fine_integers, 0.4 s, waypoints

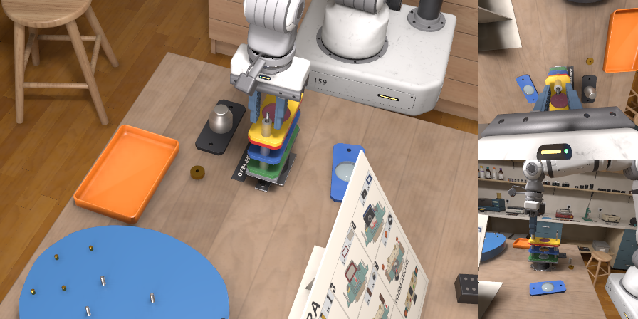R 560 -55 182, 1 0 -100, -3 -100 0, 29. Camera 1325 142 1011, -61 -19 -76, -32 95 2
56029,-5490,18210,-31378,483,-135,2934

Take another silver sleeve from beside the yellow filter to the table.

55992,-5459,16545,-31415,426,-75,2574
